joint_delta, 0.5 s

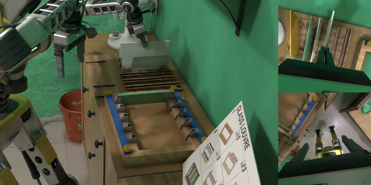R joints 125 21 -83 111 128 -95 94, 278 -24 326, 0 0 -100, 0 -100 0, 110. L joints 114 113 -99 114 -112 91 34, 287 583 169, 23 31 -92, 59 -80 -12, 5. Torso joints 376. Base. Camera 908 -1082 941, -31 81 -50, 92 38 5

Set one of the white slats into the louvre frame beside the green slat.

R501501501499501499499500 L449298475605497571784496 T499 B500500500
